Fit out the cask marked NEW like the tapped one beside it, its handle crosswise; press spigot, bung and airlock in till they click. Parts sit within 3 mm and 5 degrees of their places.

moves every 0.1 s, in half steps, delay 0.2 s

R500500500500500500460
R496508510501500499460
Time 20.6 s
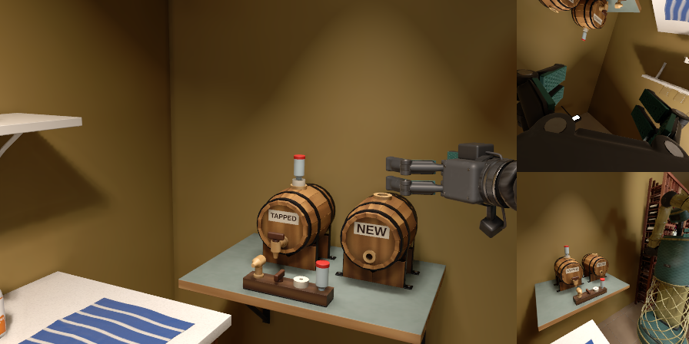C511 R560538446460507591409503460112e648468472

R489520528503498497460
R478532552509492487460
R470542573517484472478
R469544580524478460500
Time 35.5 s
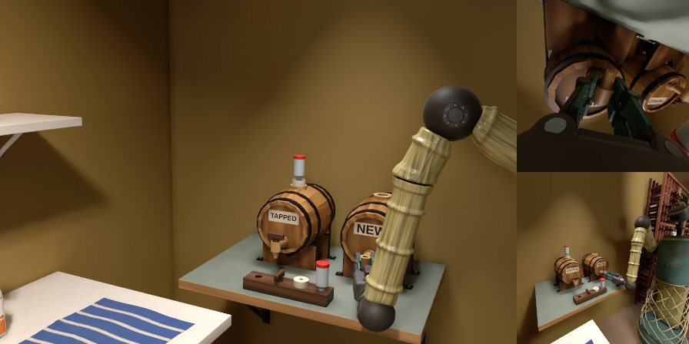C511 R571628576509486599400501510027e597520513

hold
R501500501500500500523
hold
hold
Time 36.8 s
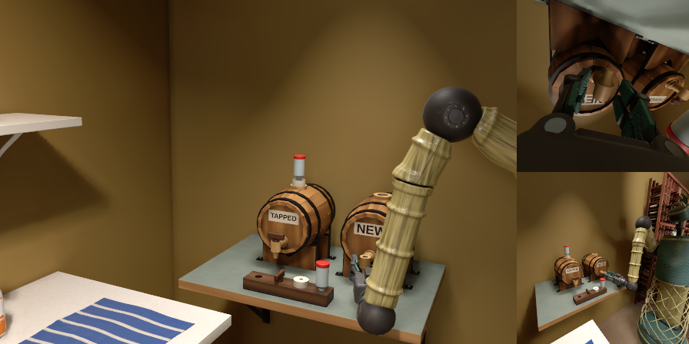C511 R570628570511487599401500511036e596519510

R473482446454498516500e561424540
R462472461447498517500e576418565
R455464476446498519500e587424583
R448458492445500520500e591436596
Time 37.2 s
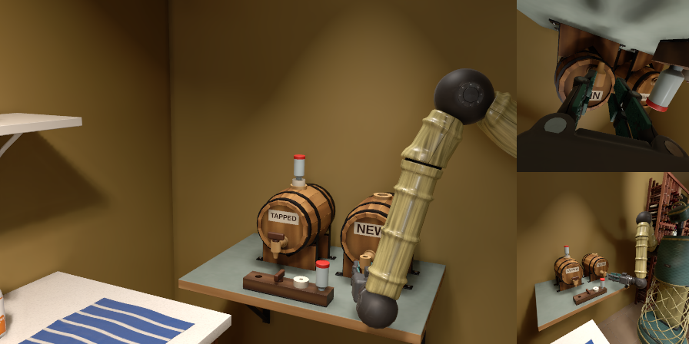C511 R565626557509515598401493510032e608505517

R446460503444500518500e592454608
R443462516444500518500e588474615
R442464526444502518500e585494621
R441468536443504516500e577514621
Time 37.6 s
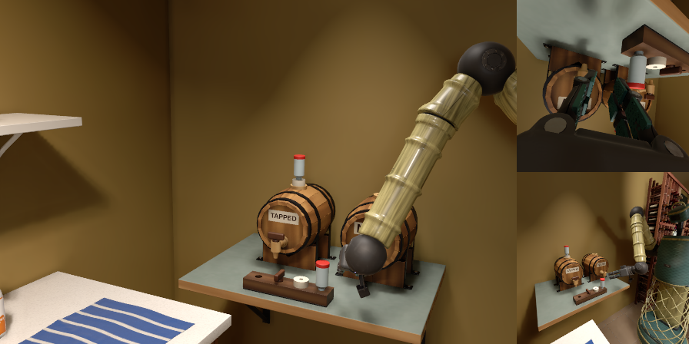C511 R554618555504553585402485514032e626495538

R439472542444506515500e569530618
R439478548444506515500e559548614
R441486552444506515500e549562610
R441492557444506512500e537574603
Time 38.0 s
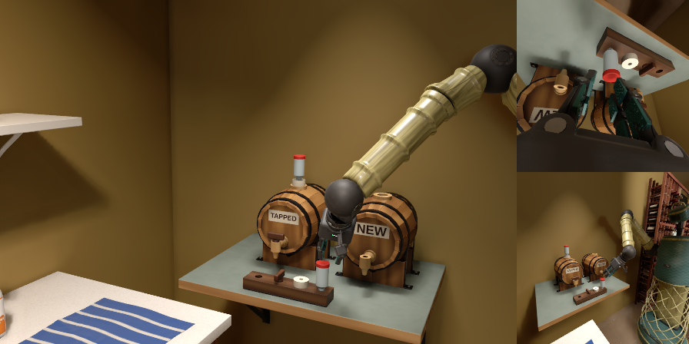C511 R541612562500583556405482525032e640500562

R440498562444508512500e524588593
R439506563443508511500e513598581
R440516565444508509500e498604568
R443530564451508507500e483606552
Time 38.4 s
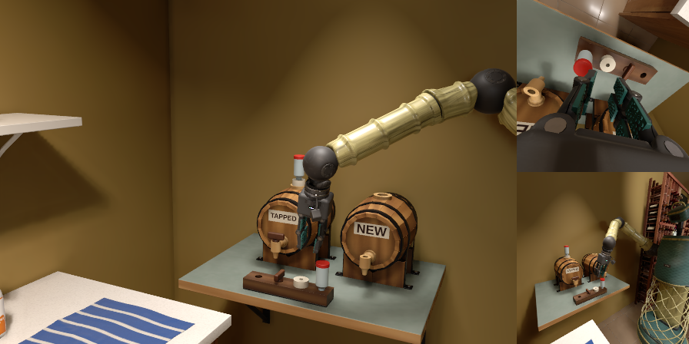C511 R528610573495598519408488537032e645518581

R447542557458508505500e472604537
R461550538472504505500
R478550518487502502500
R492530503
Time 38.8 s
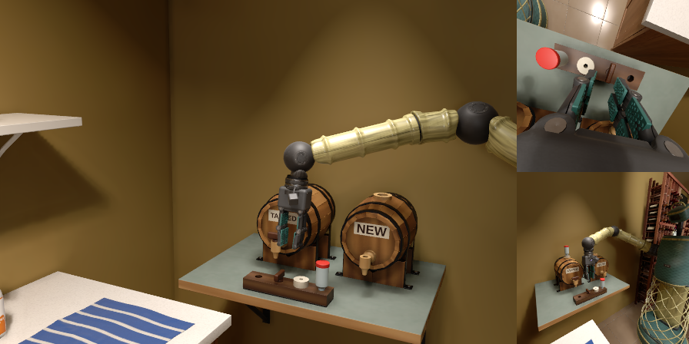C511 R516616585491598485410499544032e640538589

R499512499
hold
R500502500
hold
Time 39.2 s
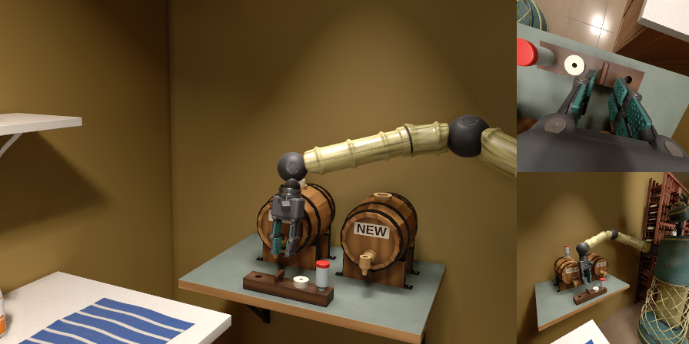C511 R515622586491598482411500545032e638541589

hold
hold
hold
R497518492499498499500
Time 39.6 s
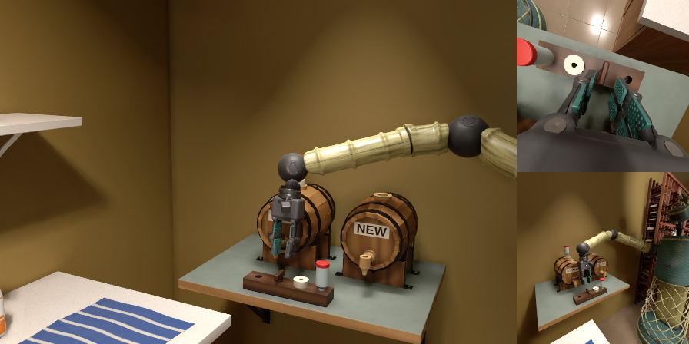C511 R515622586490598482411500545032e638541589

R492536485497496500500
R489550482499496499500
R492556488
R495546490
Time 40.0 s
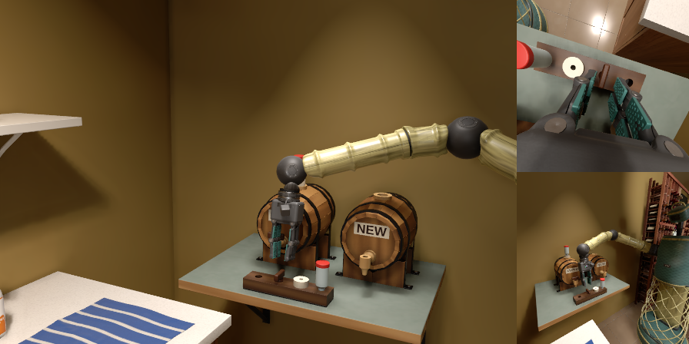C511 R514627584491598481410500543032e635544588

R498534490499500501500
R499516492
R500506497
R500500500
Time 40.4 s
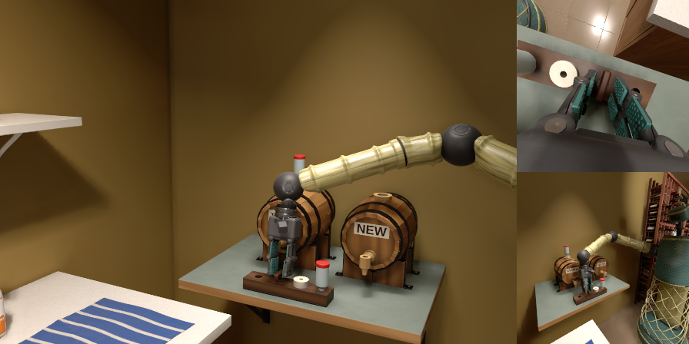C511 R513636582492598480410501543032e634547588

R500500500500500500468
hold
hold
hold
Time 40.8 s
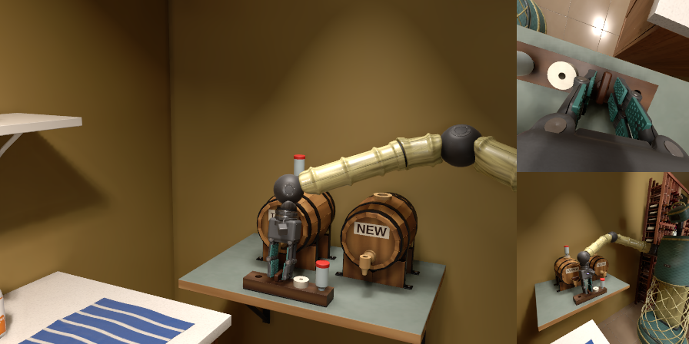C511 R513637582491598480410501543020e634547588

hold
hold
R501480499e506496502
R501460499e506490502
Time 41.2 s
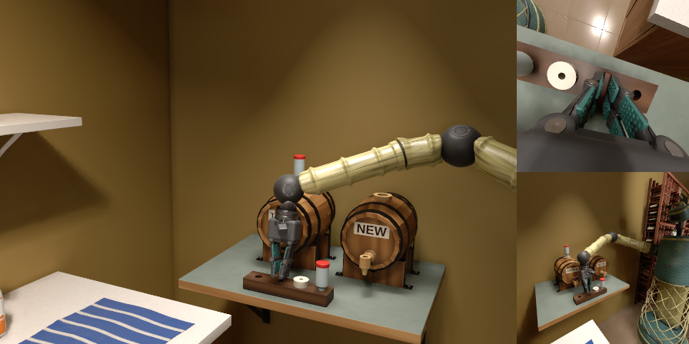C511 R512637582491598480410501543012e634547588

R501446499
R507444498501504499500
R528436495503524497500
R553432494505546494500
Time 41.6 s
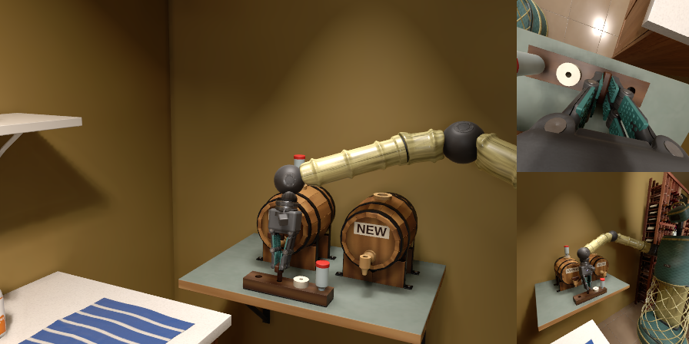C511 R513627582491598481410501544012e636543588

R575432491505562494500
R583442488505570494500e580414504
R586452488505574494500e581416497
R587458489505574494500e579416487
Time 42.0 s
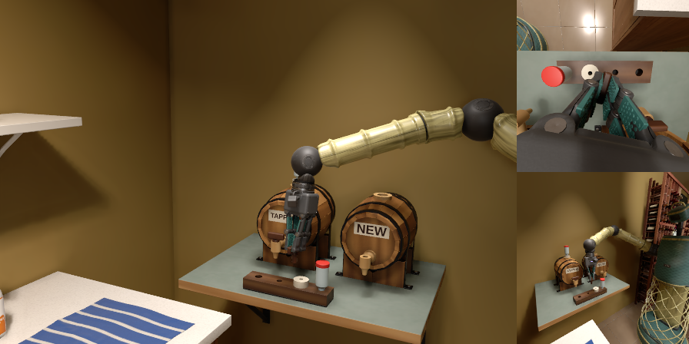C511 R527614580488599489436500577012e651525589

R593462489504576498500e580414480
R594464487504576501500e579414474
R594470487504574501500e576418469
R593476489503574503500
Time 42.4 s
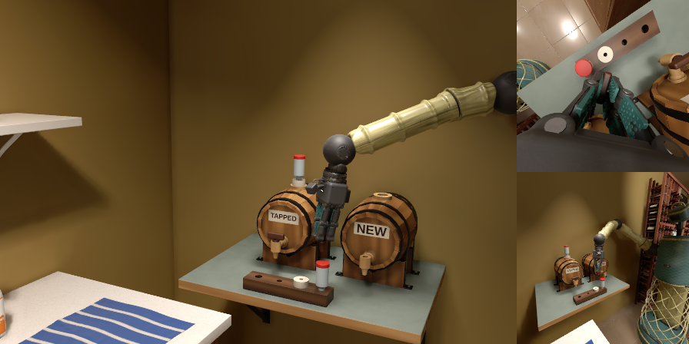C511 R547606579485599501487497599012e669507586

R590486489502568504500
R584494489503560505500
R562512491502540504500e536462471
R535524494501518501500
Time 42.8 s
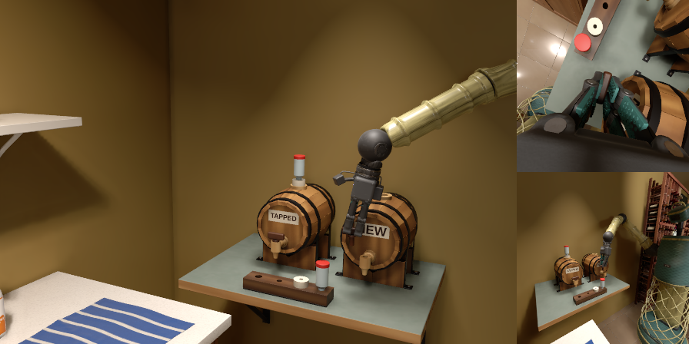C511 R566602577483598511537496593012e683491577

R513524501499506499500
R501512501
hold
hold
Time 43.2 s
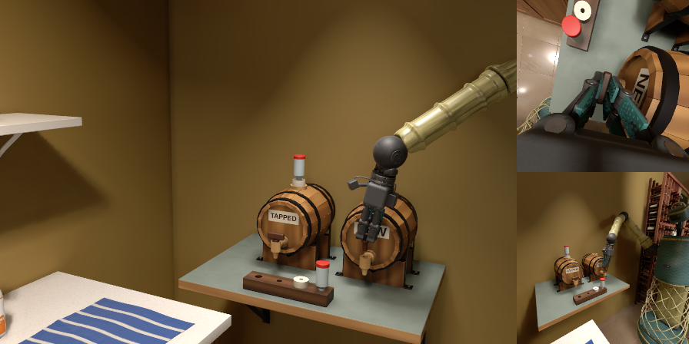C511 R571606576484598512545496589012e685490576

hold
hold
hold
hold
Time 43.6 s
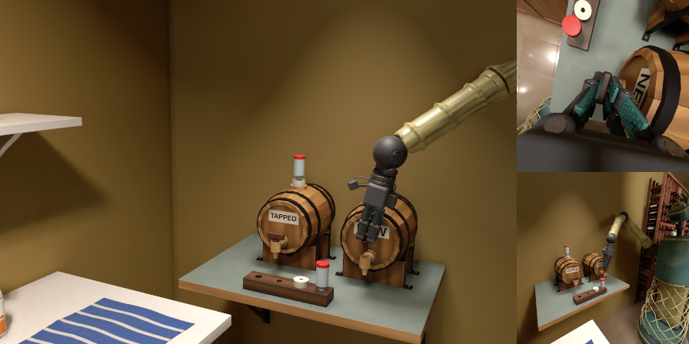C511 R571606576484598512545496589012e685490576

R501500499
R501504501
R501508501
R501510501
R501512501503500500500
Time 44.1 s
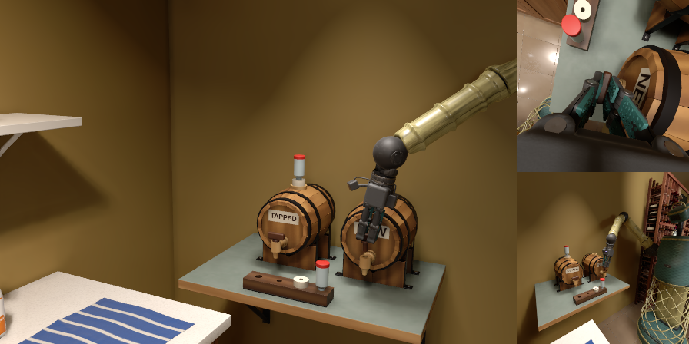C511 R571607576484598512545496589012e685490576

R501510501
R503510500
R501510501
R500510500
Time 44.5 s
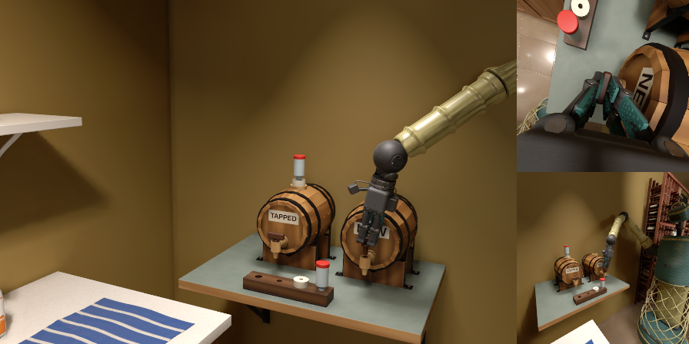C511 R572609577484598513545495589012e683490575

R499510499
R500510497
R500510500
R500510500
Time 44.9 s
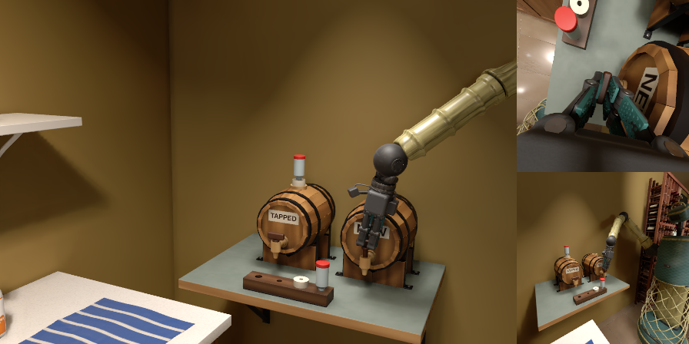C511 R572612577484598513545495589012e682490575

R500510500
R500510500e496506507
R500512500
R500512500
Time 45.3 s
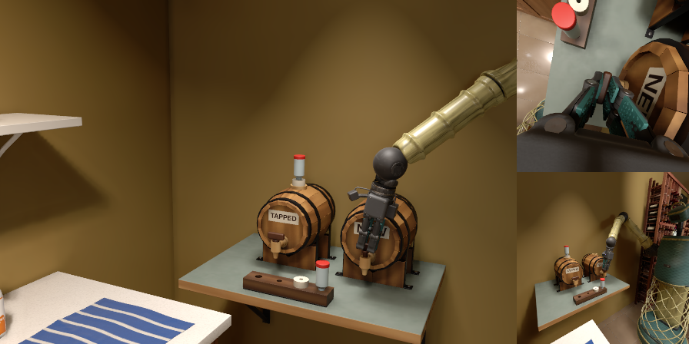C511 R572614577484598513545495589012e681491576

R500512500
R500510500
R500512500
R500510500
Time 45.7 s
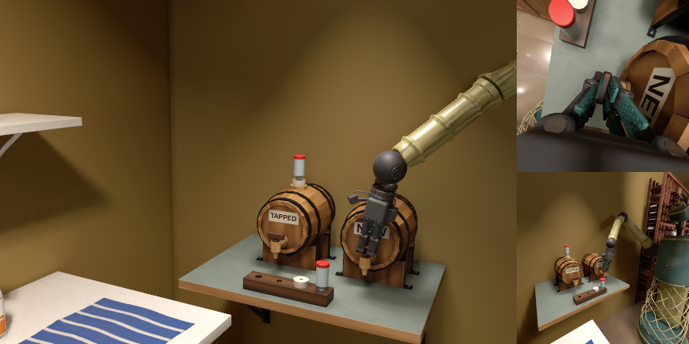C511 R572616577484598513545495589012e680492577

R500506500
R500504500
R500502500
hold
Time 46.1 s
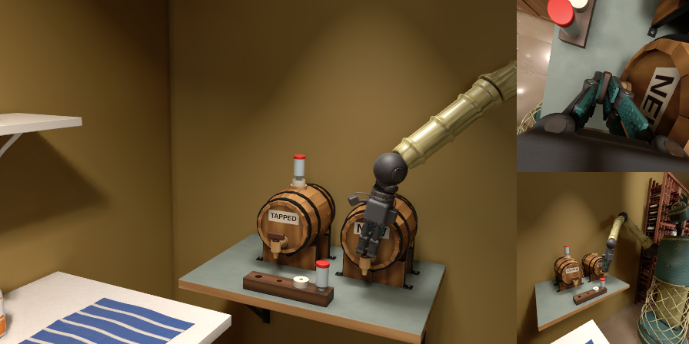C511 R572617577483598513545496589012e680492576

hold
R500500500
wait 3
R500500500500500500520
hold
hold
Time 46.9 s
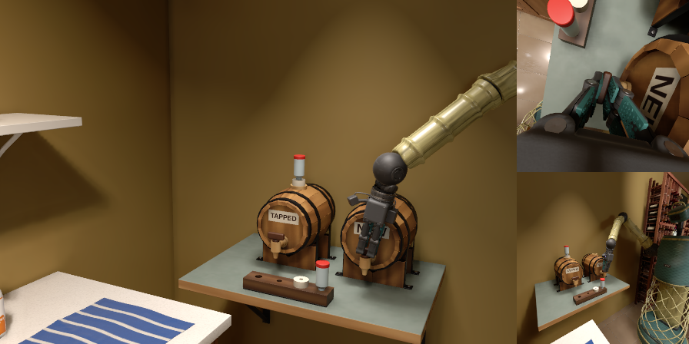C511 R572617577484598513545496589014e680492577

hold
R500496497
R504480496
R507462493
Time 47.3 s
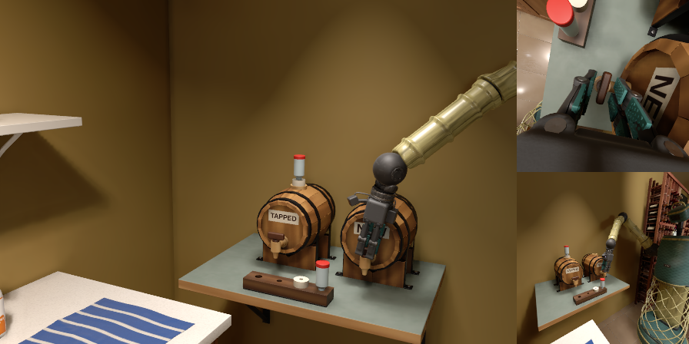C511 R572617577484598513545496589032e680492577

R506442487
R501428477e530480487
R486424464e517478481
R476426455500500500528e501478474
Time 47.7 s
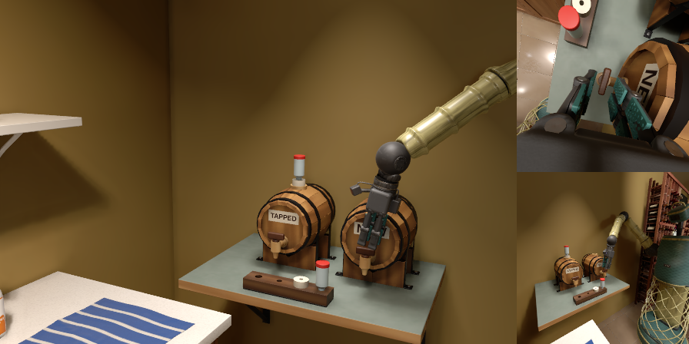C511 R573605574483598513545496589032e686488574

R475442459
R483458471
R492478488
hold
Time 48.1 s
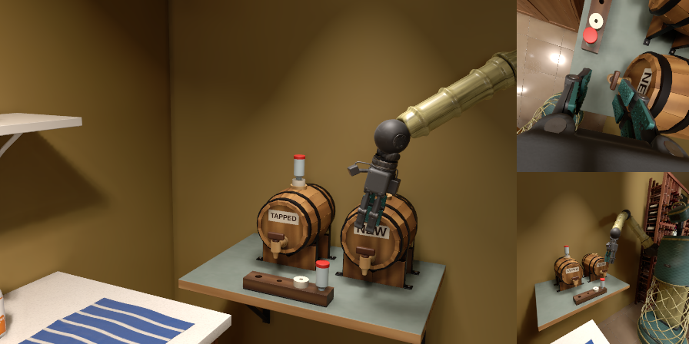C511 R569593566483598513545495589060e686483569

R500502500
hold
hold
hold
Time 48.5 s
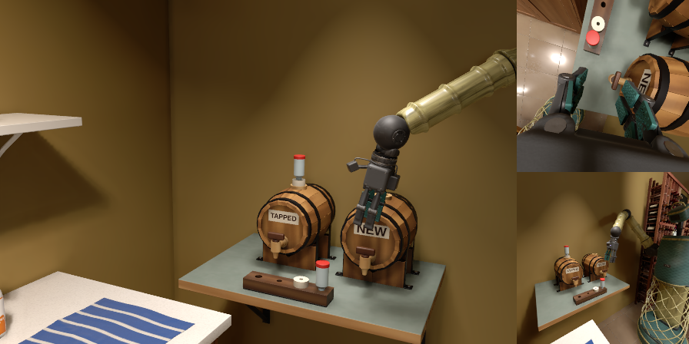C511 R568592566483598513545496589060e686483569

hold
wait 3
R497502497499500499500
R496506496e487498494
R491512495497498497500e478492483
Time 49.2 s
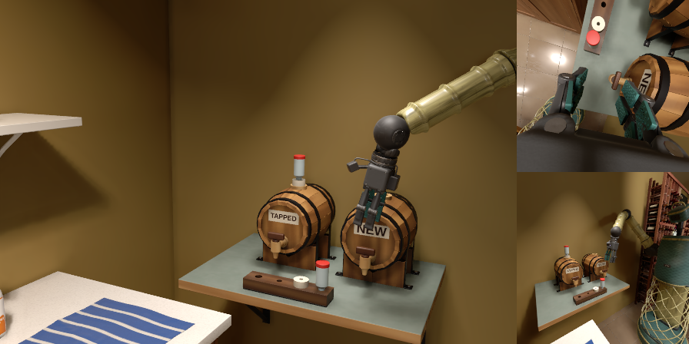C511 R568592566483598513545496589060e686483569

R488518492496498496500e470488476
R484522491496498496500e463488472
R481526491494498498500e455486466
R477528490491498498500e449486461
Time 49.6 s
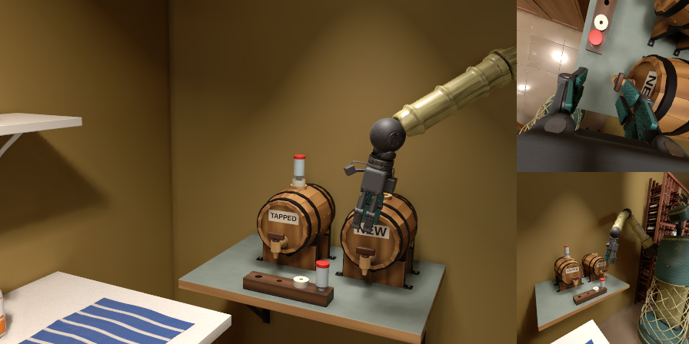C511 R566595565486598510544497590060e679481564

R473530492e443488455
R467530495494500500500e440488450
R464530498496500502500e437490444
R460528502497500503500e434492442
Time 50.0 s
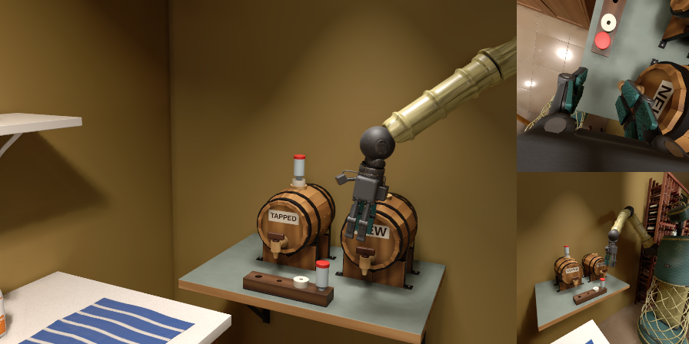C511 R561602563487599505543501590060e668479555

R459524504500500506500e435494440
R456520507502502507500e440496438
R457518510503502508500e440500438
R457516513505500510500e441502440
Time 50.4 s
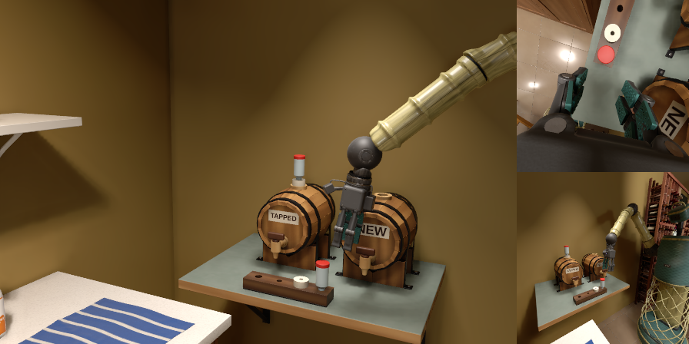C511 R552607564485599504543503590060e654477543

R457512513506500508500e447504442
R461510514508500509500e451508446
R464504514508500509500e460506451
R468500512507500507500e466506460
